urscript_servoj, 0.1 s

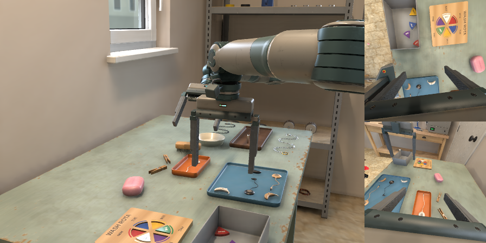R joints 77 37 -77 93 -71 48 -37, 683 -12 946, 13 81 -58, 99 -16 0, 128. L joints 105 51 -104 111 -82 85 -38, 565 285 928, 0 0 -100, 99 -12 0, 128. Torso joints 631. Camera 494 1152 1260, 19 -95 -25, -98 -20 1
servoj([1.3379, 0.6508, -1.3367, 1.6277, -1.2405, 0.8337, -0.6415]) # right
rq_move(0) # right
servoj([1.8399, 0.8897, -1.8185, 1.9341, -1.4315, 1.4756, -0.6691]) # left
rq_move(0) # left
set_torso([0.631])

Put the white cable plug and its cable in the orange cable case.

halt
